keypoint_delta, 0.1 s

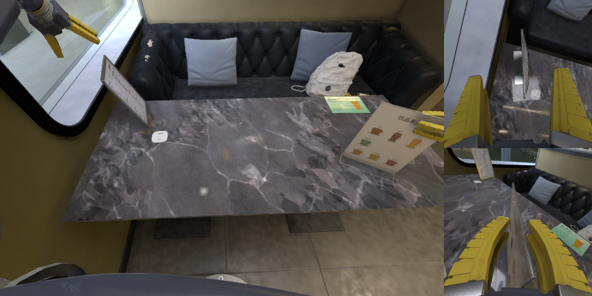R 663 464 491, -76 25 60, 61 -4 79, 31. L -528 331 754, 2 88 47, 91 -21 35, 110. Camera 729, 0 77 63, 100 0 0

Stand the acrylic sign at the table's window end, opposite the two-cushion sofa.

R500499500503501503498501496 L500500500
